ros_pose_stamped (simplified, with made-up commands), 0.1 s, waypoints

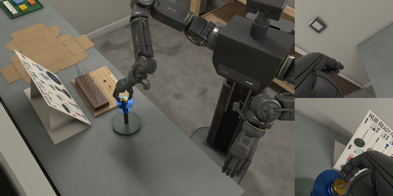R 463 -364 195, 0 0 -100, 73 -69 0, 30, tips 12 18 105, 20 61 106, 6 60 105, -8 34 55, -18 33 50. L 546 159 346, 0 0 -100, -100 0 0, 81, tips 13 10 103, 18 -89 104, 3 -90 105, -11 -90 102, -24 -88 86. Base. Camera 1061 201 1155, -52 -39 -76, -60 80 0
right_pose: {position: {x: 0.4625, y: -0.3641, z: 0.1949}, orientation: {x: 0.919, y: 0.395, z: -0.001, w: 0.002}}
right_gripper: {position: 0.0301}
right_thumb: {thumb_x: 0.0122, thumb_y: 0.0179, thumb_z: 0.1047}
right_index: {index_x: 0.0196, index_y: 0.0611, index_z: 0.1057}
right_middle: {middle_x: 0.0056, middle_y: 0.0602, middle_z: 0.1051}
right_ring: {ring_x: -0.0082, ring_y: 0.0338, ring_z: 0.0554}
right_little: {little_x: -0.0179, little_y: 0.0328, little_z: 0.0501}
left_pose: {position: {x: 0.5463, y: 0.1590, z: 0.3464}, orientation: {x: 0.708, y: -0.707, z: -0.001, w: 0.001}}
left_gripper: {position: 0.0806}
left_thumb: {thumb_x: 0.0126, thumb_y: 0.0103, thumb_z: 0.1033}
left_index: {index_x: 0.0177, index_y: -0.0890, index_z: 0.1043}
left_middle: {middle_x: 0.0033, middle_y: -0.0895, middle_z: 0.1052}
left_ring: {ring_x: -0.0105, ring_y: -0.0901, ring_z: 0.1021}
left_little: {little_x: -0.0237, little_y: -0.0879, little_z: 0.0857}
base: {forward: 0.0000, left: 0.0000, turn_left: 0.000}

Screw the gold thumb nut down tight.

right_pose: {position: {x: 0.4629, y: -0.3643, z: 0.1953}, orientation: {x: 0.887, y: 0.462, z: -0.001, w: 0.002}}
right_gripper: {position: 0.0299}
right_thumb: {thumb_x: 0.0123, thumb_y: 0.0177, thumb_z: 0.1047}
right_index: {index_x: 0.0205, index_y: 0.0612, index_z: 0.1057}
right_middle: {middle_x: 0.0056, middle_y: 0.0593, middle_z: 0.1051}
right_ring: {ring_x: -0.0083, ring_y: 0.0340, ring_z: 0.0546}
right_little: {little_x: -0.0175, little_y: 0.0334, little_z: 0.0489}
left_pose: {position: {x: 0.5463, y: 0.1587, z: 0.3464}, orientation: {x: 0.708, y: -0.707, z: -0.001, w: 0.000}}
base: {forward: 0.0000, left: 0.0001, turn_left: 0.000}
